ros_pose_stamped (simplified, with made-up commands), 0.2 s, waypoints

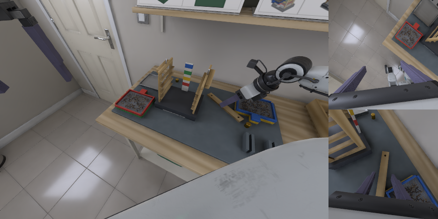R 405 -462 50, 42 7 -91, 16 -99 0, 58. L 468 200 293, 0 0 -100, 0 -100 0, 128. Base. Camera 143 -26 453, 61 -22 -76, -33 -94 0
right_pose: {position: {x: 0.4051, y: -0.4623, z: 0.0500}, orientation: {x: -0.973, y: -0.077, z: -0.215, w: 0.019}}
right_gripper: {position: 0.0585}
left_pose: {position: {x: 0.4676, y: 0.1996, z: 0.2932}, orientation: {x: 1.000, y: 0.000, z: 0.000, w: 0.000}}
left_gripper: {position: 0.1280}
base: {forward: 0.0000, left: 0.0000, turn_left: 0.000}

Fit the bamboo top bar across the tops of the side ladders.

right_pose: {position: {x: 0.4084, y: -0.4605, z: 0.0350}, orientation: {x: -0.973, y: -0.074, z: -0.217, w: 0.019}}
left_pose: {position: {x: 0.4671, y: 0.2006, z: 0.2933}, orientation: {x: 1.000, y: 0.000, z: 0.000, w: 0.000}}
